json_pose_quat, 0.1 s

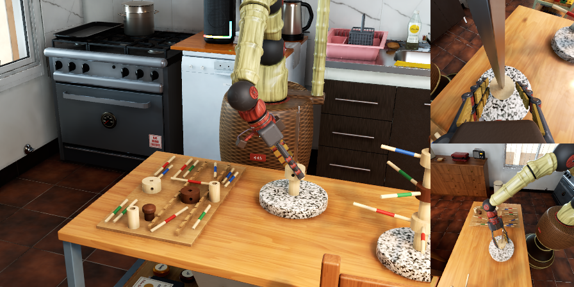R 615 169 118, -26 51 -82, 90 44 -1, 67. Base. Camera 2093 287 795, -90 -21 -38, -23 97 0
{"arm": {"position": [0.615, 0.169, 0.118], "rotation": [0.257, -0.505, -0.809, -0.157], "gripper": 0.067}, "base": [0.000, 0.000, 0.000]}

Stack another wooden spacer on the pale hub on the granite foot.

{"arm": {"rotation": [0.256, -0.505, -0.809, -0.157], "gripper": 0.076}, "base": [0.000, 0.000, 0.001]}
